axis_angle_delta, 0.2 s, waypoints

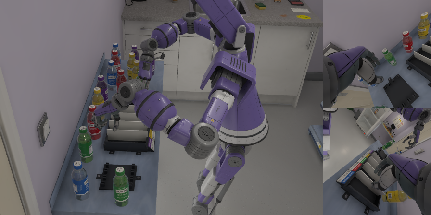R 414 -50 140, 23 16 -96, -30 95 9, 31, tips 15 25 125, 23 71 126, 7 70 126, -10 42 61. L 422 398 245, 0 0 -100, -100 1 0, 39, tips 15 -20 124, 24 -73 125, 7 -74 125, -10 -40 66. Base. Camera 0 1376 1082, 18 -80 -58, -97 -23 3

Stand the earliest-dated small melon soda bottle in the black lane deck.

right position: 1.5 -3.9 4.3; rotation: -0.53 0.79 0.31 6.4; gripper: 3.9; thumb: 0.0 -0.5 0.0; index: 0.0 0.3 0.0; middle: 0.0 0.4 -0.1; ring: 0.0 -0.1 0.4
left position: 0.0 0.2 -0.1; rotation: 0.00 0.00 1.00 0.5; gripper: 3.9; thumb: 0.0 0.1 0.0; index: 0.0 0.0 0.0; middle: 0.0 0.0 0.0; ring: 0.0 0.0 0.0
base: 0.0 0.0 0.0
